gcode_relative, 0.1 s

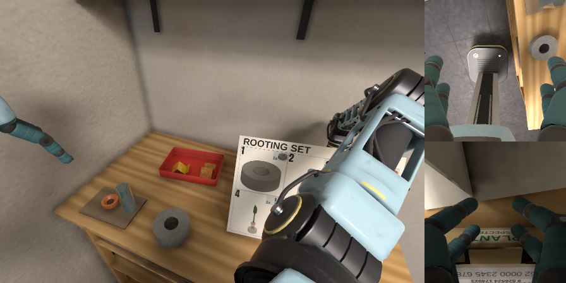R 50 -678 64, -6 28 -96, 98 21 0, 37, tips 19 -27 131, 19 27 131, -19 28 132, -19 -27 131. L 469 -75 371, 0 0 -100, 0 -100 0, 112, tips 19 66 131, 19 -66 131, -19 -66 131, -19 66 131. Base. Head -55 35. Camera 102 -76 581, 47 -67 -58, -82 -57 0

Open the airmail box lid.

T1 G91 G1 X0.0 Y-0.9 Z7.0 A0.0 B0.0 C0.0 S28.4
T1 M100 (thumb) 0.0 5.5 -1.5
T1 M100 (index) 0.0 -7.7 -2.0
T1 M100 (middle) 0.0 -7.7 -2.5
T1 M100 (ring) 0.0 7.8 -2.5
